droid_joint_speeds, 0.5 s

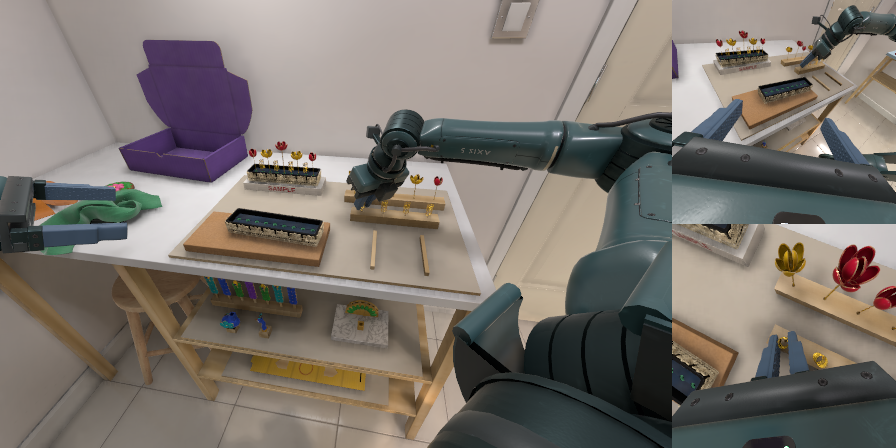R joints 123 78 -123 111 -103 65 43, 490 -402 854, 47 -6 -88, -12 -99 0, 13. L joints 57 20 -25 85 -86 82 -41, 538 28 972, 7 -92 -38, -100 -7 0, 110. Torso joints 242. Base. Head -35 37. Camera 100 -50 1184, 65 -46 -60, -58 -82 0

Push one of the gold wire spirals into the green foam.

[0.08, -0.03, 0.09, -0.03, 0.10, 0.14, -0.04, 0.90, 0.00, 0.00, 0.00, 0.00, 0.00, 0.00, 0.00, 0.00, 0.000, 0.000, 0.000, 0.000, 0.00, 0.00]
